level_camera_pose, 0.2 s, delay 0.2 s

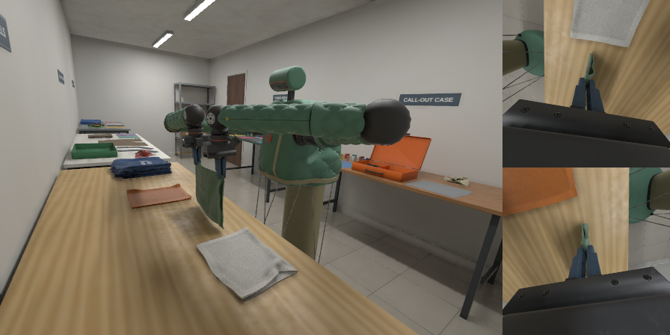R -232 240 1040, 5 100 4, 83 -7 55, 5. L -99 239 837, 6 100 4, -83 7 -55, 5. Base. Camera 1264, 1 24 97, 100 -6 0
R442560510505600504583493555005 L475560459506600504417507445005 B500500500

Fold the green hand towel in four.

R454560518511599508583486554004 L487560467512599508417514446004
